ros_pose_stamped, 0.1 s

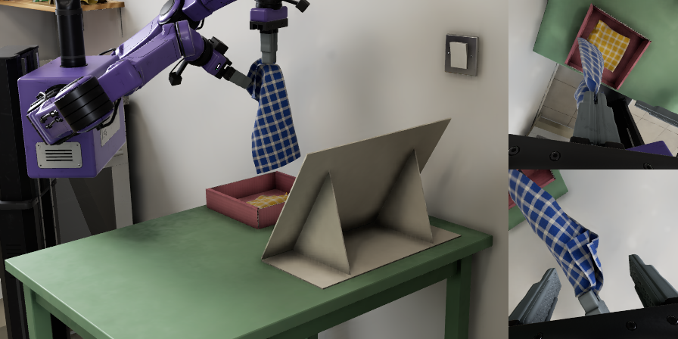R 452 -41 342, 49 73 -48, -62 68 40, 87. L 537 -11 368, -2 1 -100, -51 -86 0, 2. Base. Camera 656 -2018 685, -8 96 -28, 100 7 -3
right_pose: {position: {x: 0.4524, y: -0.0410, z: 0.3423}, orientation: {x: -0.213, y: 0.832, z: 0.339, w: 0.384}}
right_gripper: {position: 0.0874}
left_pose: {position: {x: 0.5374, y: -0.0109, z: 0.3684}, orientation: {x: -0.964, y: 0.266, z: 0.013, w: 0.002}}
left_gripper: {position: 0.0025}
base: {forward: 0.0000, left: 0.0000, turn_left: 0.000}

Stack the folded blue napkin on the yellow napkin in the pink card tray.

right_pose: {position: {x: 0.4611, y: -0.0408, z: 0.3336}, orientation: {x: -0.235, y: 0.812, z: 0.385, w: 0.371}}
right_gripper: {position: 0.0834}
left_pose: {position: {x: 0.5377, y: -0.0109, z: 0.3680}, orientation: {x: -0.964, y: 0.266, z: 0.013, w: 0.002}}
left_gripper: {position: 0.0000}
